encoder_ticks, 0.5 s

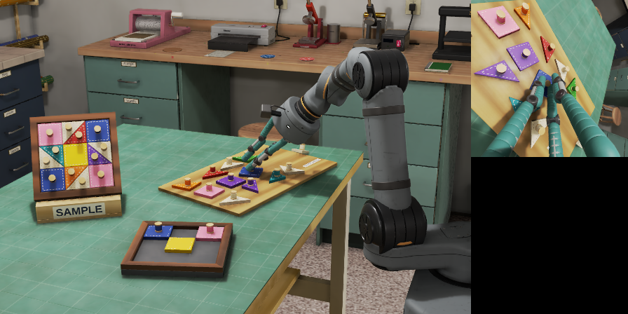R joints -26 79 11 107 39 49 -5, 594 -193 44, 70 -5 -71, 71 -5 70, 17. Torso joints 537. Camera 7 1317 641, 36 -87 -34, -93 -38 -2
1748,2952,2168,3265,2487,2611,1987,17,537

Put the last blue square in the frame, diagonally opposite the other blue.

1747,2936,2110,3249,2419,2654,2063,0,537
